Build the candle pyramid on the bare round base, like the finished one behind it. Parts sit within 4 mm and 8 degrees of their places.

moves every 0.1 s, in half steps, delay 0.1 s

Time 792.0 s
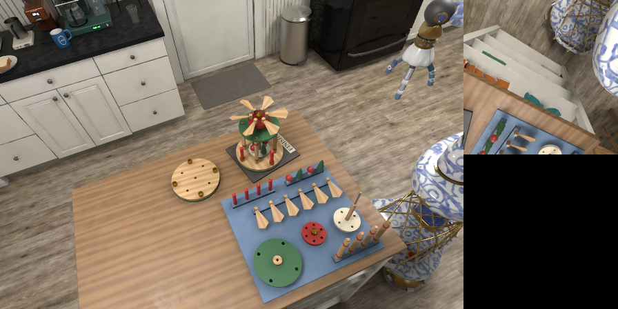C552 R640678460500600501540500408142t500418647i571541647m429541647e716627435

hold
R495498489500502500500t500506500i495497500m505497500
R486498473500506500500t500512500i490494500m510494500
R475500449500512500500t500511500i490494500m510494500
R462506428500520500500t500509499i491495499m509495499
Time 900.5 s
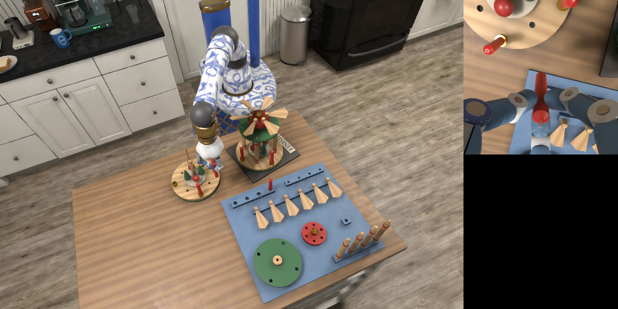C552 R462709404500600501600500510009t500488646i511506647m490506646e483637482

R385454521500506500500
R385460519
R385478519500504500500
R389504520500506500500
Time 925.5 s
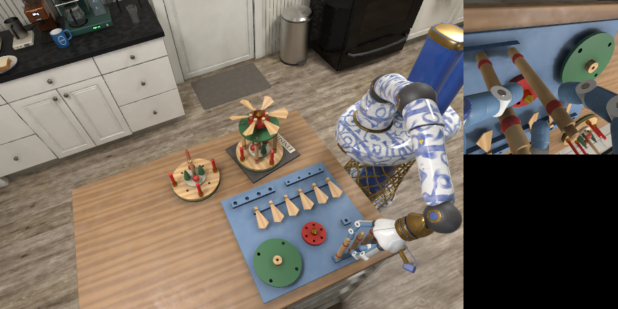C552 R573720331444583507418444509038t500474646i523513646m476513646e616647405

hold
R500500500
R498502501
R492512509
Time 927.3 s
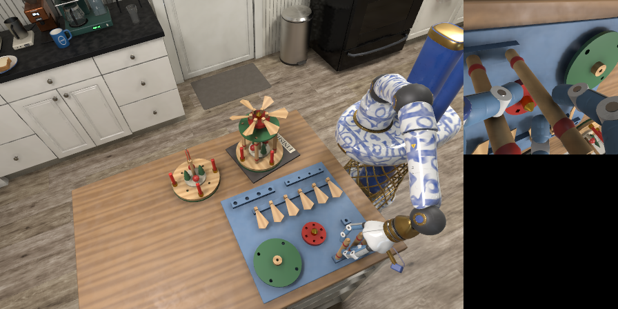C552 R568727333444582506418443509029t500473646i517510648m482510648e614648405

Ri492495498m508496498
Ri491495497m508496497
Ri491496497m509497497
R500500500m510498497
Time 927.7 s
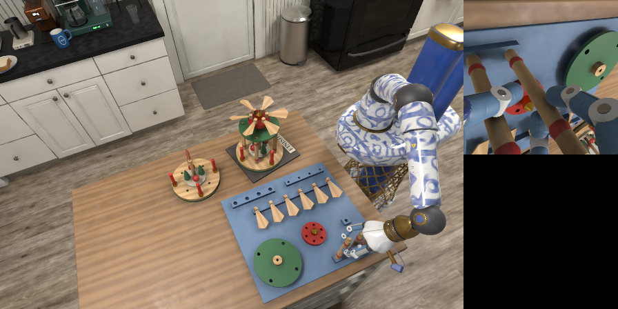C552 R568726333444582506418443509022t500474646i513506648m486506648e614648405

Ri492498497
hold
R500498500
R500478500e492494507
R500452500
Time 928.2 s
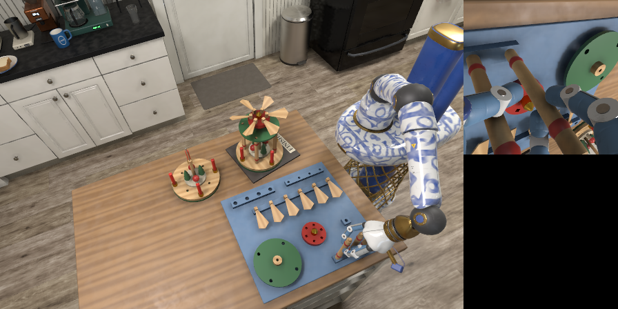C552 R568726333444582506418443509022t500474646i514506648m486506648e614648405

R499422502
R501402502
R500392500
R500396500
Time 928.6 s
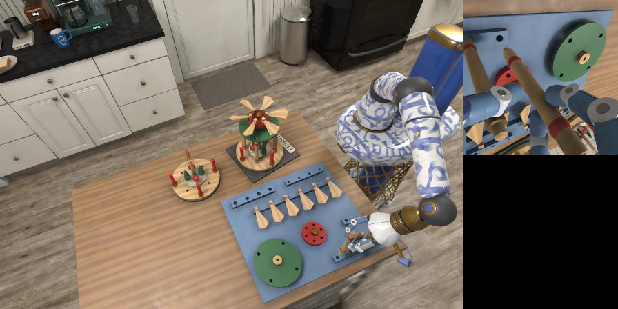C552 R569711333444582506418443509022t500474646i514505648m487506648e614643408

R500416500
R500442500500500500500
R498470501
hold
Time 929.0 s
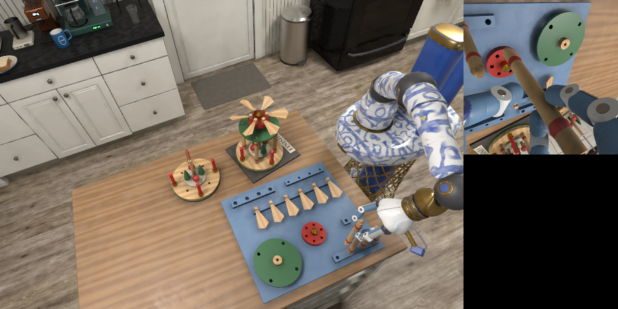C552 R569693333444583506418444509022t500474646i514505648m487506648e615641409

hold
hold
B502499498
B507496494
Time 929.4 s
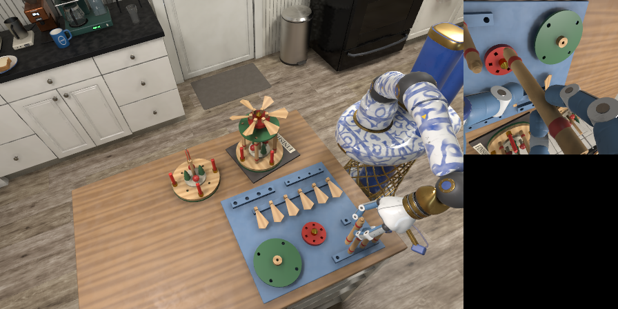C552 R568692333444583506418444509022t500474646i514505648m487506648e615641409

B512493491
B511493492
hold
hold
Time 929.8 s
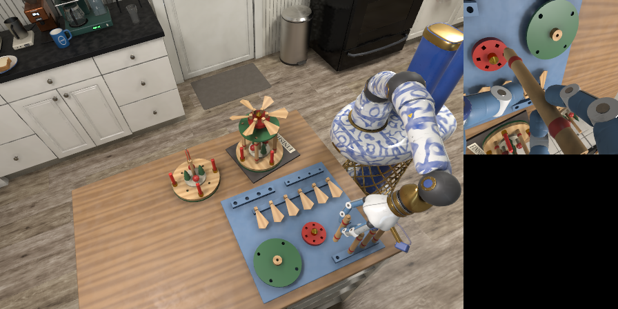C552 R560692335444583508418444511022t500474646i514505648m487506648e609641411

hold
hold
hold
hold
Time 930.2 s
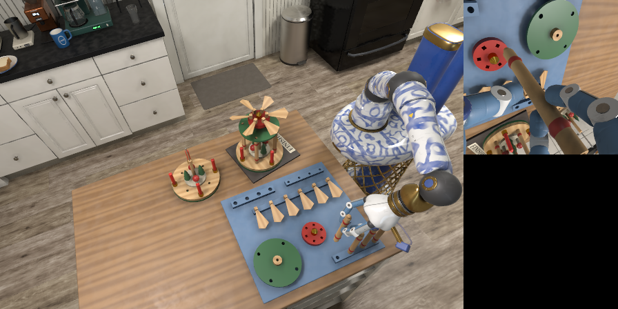C552 R561692335444583507418444511022t500474646i514505648m487506648e609641411

hold
hold
R485498513
R465500525
R441506542
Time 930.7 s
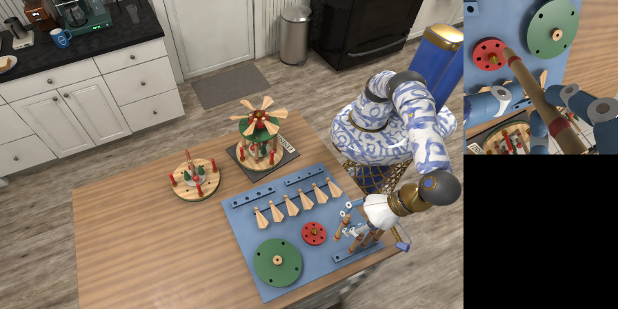C552 R560692336444582508418443511022t500474646i514505648m487506648e609641412

R422512556
R411516565499500498500
R407520568
R407522568
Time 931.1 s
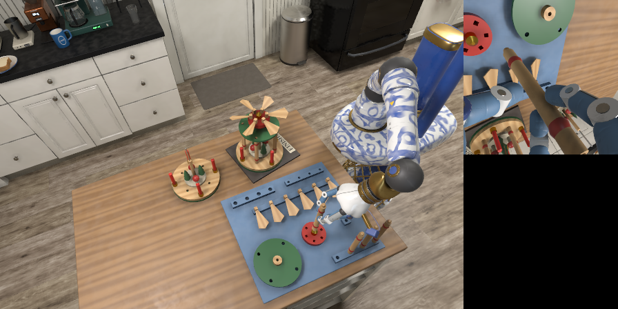C552 R544694347444583507418444511022t500474646i514505648m487506648e603634420

R407522568
R405522569499498498500
R403522569
R405524569
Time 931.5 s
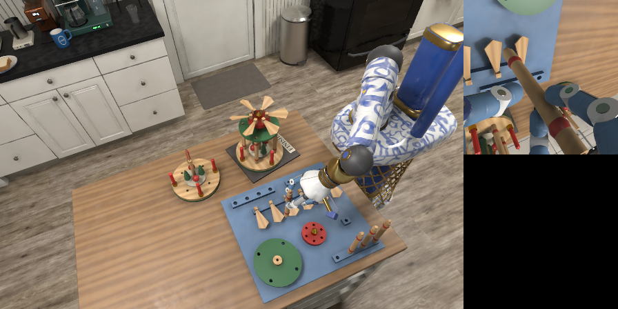C552 R524699362445583507417445510022t500474646i514505648m487506648e596631429

R407524568
R407524566
R405524567499500498500e451514531
R405524567
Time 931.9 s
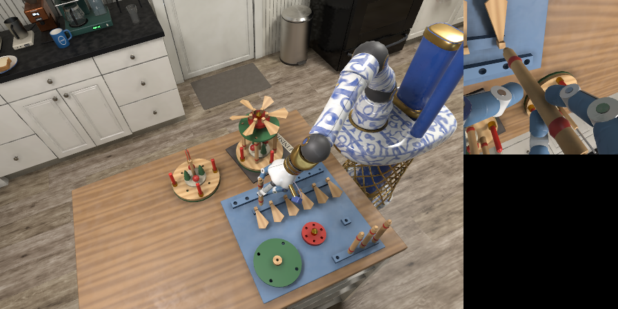C552 R504705377446584507417445510022t500474646i514505648m487506648e588632434

R405524569498498501500
R407526568498498501500
R407526568
R407528566
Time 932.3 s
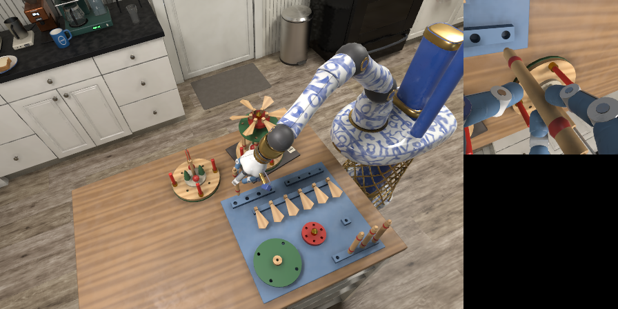C552 R484710392447584506416446510022t500474646i514505648m487506648e577636440

R407528566500498500500
R413530565
R421530558500500500500
R441526542
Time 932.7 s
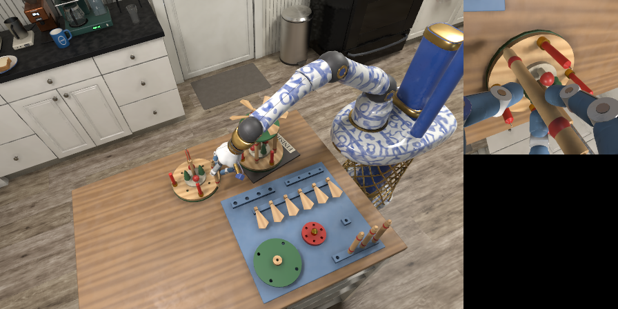C552 R465717407448585505415447509022t500474646i514505648m487506648e565646445

R464522525
R485512513
R497502503
R500498500
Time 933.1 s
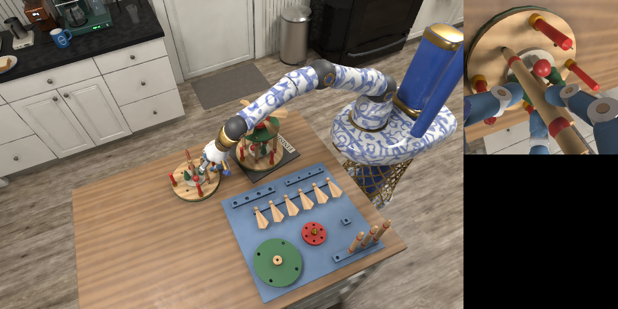C552 R456722413448585506415448509022t500474646i514505648m487506648e559653447

hold
hold
R502502501501500502500
R506506505502500506500
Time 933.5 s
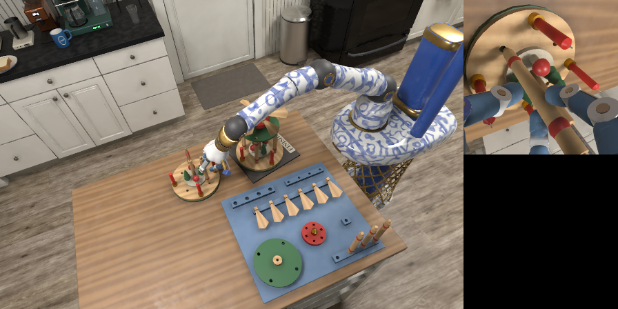C552 R456722413447585506416447509022t500474646i514505648m487506648e559653447

R507508504
R505508503
R501510502
R500510500
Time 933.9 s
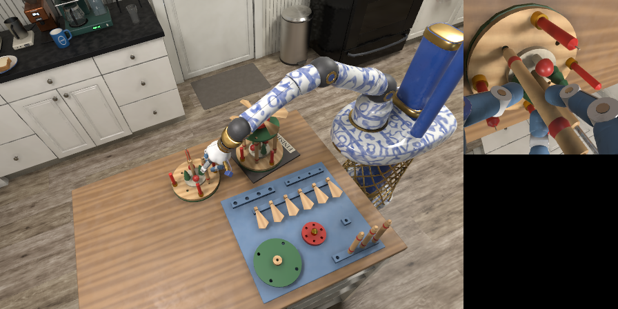C552 R457724414445584506417445509022t500474646i514505648m487506648e561651447

R500508500
R500508500
R501510502
R500510500
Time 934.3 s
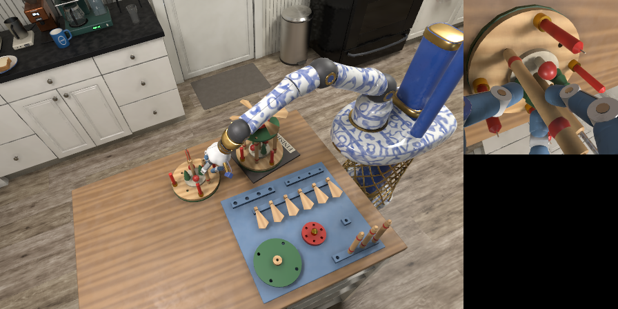C552 R457726414445584506417445509022t500474646i514505648m487506648e560651447

R500506500
hold
R501500502
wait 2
Ri496499498m505499498
